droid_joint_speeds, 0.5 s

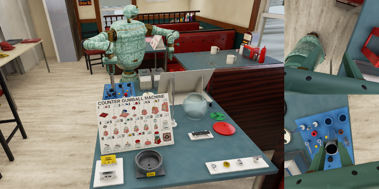R joints 92 70 -79 89 -131 115 10, 491 -459 233, 1 0 -100, -49 -87 -1, 30. L joints 74 60 -70 122 118 -117 -20, 413 265 179, 0 1 -100, 87 -49 0, 56. Torso joints 301. Base. Camera 1827 -1096 778, -73 51 -46, 59 81 -4

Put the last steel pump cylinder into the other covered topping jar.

[0.11, -0.33, 0.08, 0.45, -0.07, 0.30, 0.62, 1.00, 0.00, 0.00, 0.00, 0.00, 0.00, 0.00, 0.00, 0.49, 0.000, 0.000, 0.000, 0.000]
